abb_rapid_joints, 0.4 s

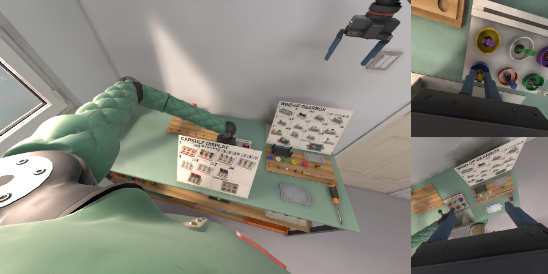R joints 105 44 -93 91 -80 97 -133, 851 -254 594, 0 0 -100, 0 -100 0, 110. L joints 71 37 -108 106 64 -67 87, 641 102 53, 0 0 -100, 16 -99 0, 22. Torso joints 866. Base. Head 22 52. Camera 136 27 838, 56 23 -79, 37 -93 0
T_ROB_R: MoveAbsJ [104.8,43.9,-92.8,90.6,-79.6,97.0,-132.9], vmax, fine, tool0;
T_ROB_R: g_MoveTo 110.0;
T_ROB_L: MoveAbsJ [71.0,36.7,-108.3,106.2,64.4,-66.9,86.9], vmax, fine, tool0;
T_ROB_L: g_MoveTo 22.3;
Set_torso [866.4];
Set_base [0.0,0.0,0.0];
Set_head [22.0,51.9];

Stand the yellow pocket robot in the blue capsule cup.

T_ROB_L: MoveAbsJ [71.0,36.7,-108.3,106.3,64.5,-67.0,87.0], vmax, fine, tool0;
T_ROB_L: g_MoveTo 37.3;
